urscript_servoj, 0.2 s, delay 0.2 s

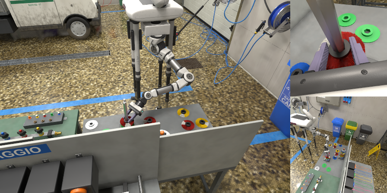R joints -39 63 105 115 -20 -33 135, 714 -341 139, 49 -76 -43, -84 -54 0, 42. Torso joints 668. Base. Camera 1588 -380 1079, -75 15 -65, 21 98 -2
servoj([-0.6876, 1.1062, 1.8275, 2.0069, -0.3544, -0.5699, 2.3639])
rq_move(157)
set_torso([0.668])
set_base([0.000, 0.000, 0.0000])

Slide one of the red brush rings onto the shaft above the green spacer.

servoj([-0.6911, 1.0927, 1.8416, 1.9902, -0.3370, -0.5528, 2.3642])
rq_move(87)
set_base([0.000, 0.000, 0.0003])
